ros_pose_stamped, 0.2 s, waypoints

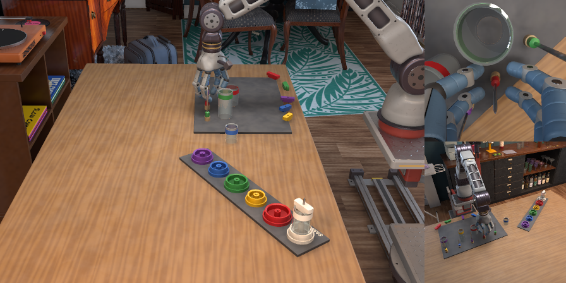R 936 -21 67, 0 -1 -100, 75 66 0, 27, tips 18 -21 146, 18 22 146, -18 21 146, -18 -22 146. Base. Camera 943 1577 772, -1 -88 -48, -100 0 1
pose: {position: {x: 0.9358, y: -0.0207, z: 0.0671}, orientation: {x: 0.410, y: 0.912, z: -0.002, w: 0.002}}
gripper: {position: 0.0273}
thumb: {thumb_x: 0.0184, thumb_y: -0.0211, thumb_z: 0.1464}
index: {index_x: 0.0184, index_y: 0.0222, index_z: 0.1463}
middle: {middle_x: -0.0184, middle_y: 0.0214, middle_z: 0.1465}
ring: {ring_x: -0.0184, ring_y: -0.0224, ring_z: 0.1463}
base: {forward: 0.0000, left: 0.0000, turn_left: 0.000}

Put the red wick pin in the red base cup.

pose: {position: {x: 0.9358, y: -0.0207, z: 0.0670}, orientation: {x: 0.410, y: 0.912, z: -0.002, w: 0.002}}
gripper: {position: 0.0203}
thumb: {thumb_x: 0.0184, thumb_y: -0.0171, thumb_z: 0.1464}
index: {index_x: 0.0184, index_y: 0.0182, index_z: 0.1463}
middle: {middle_x: -0.0184, middle_y: 0.0164, middle_z: 0.1465}
ring: {ring_x: -0.0184, ring_y: -0.0184, ring_z: 0.1463}
base: {forward: 0.0000, left: 0.0002, turn_left: 0.000}
